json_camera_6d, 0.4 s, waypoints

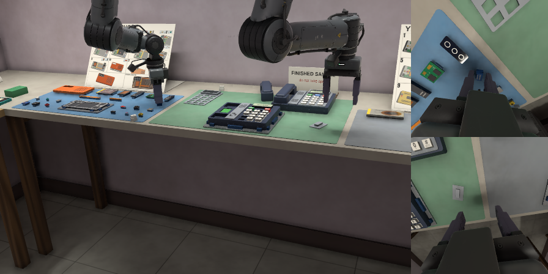R 396 -112 1264, 6 92 38, 91 11 -40, 71. L -179 -146 1645, 6 93 37, 19 36 -91, 26. Base. Camera 494, -6 -93 -38
{"right": {"position": [0.396, -0.112, 1.264], "rotation": [0.415, -0.368, 0.832, 0.908, 0.112, -0.403], "gripper": 0.071}, "left": {"position": [-0.179, -0.146, 1.645], "rotation": [0.979, -0.125, 0.159, 0.194, 0.357, -0.914], "gripper": 0.026}, "base": [0.000, 0.000, 0.000]}

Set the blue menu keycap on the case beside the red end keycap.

{"right": {"position": [0.396, -0.112, 1.264], "rotation": [0.414, -0.368, 0.832, 0.908, 0.111, -0.403], "gripper": 0.071}, "left": {"position": [-0.179, -0.145, 1.645], "rotation": [0.979, -0.126, 0.160, 0.195, 0.358, -0.913], "gripper": 0.009}, "base": [0.000, 0.000, 0.000]}
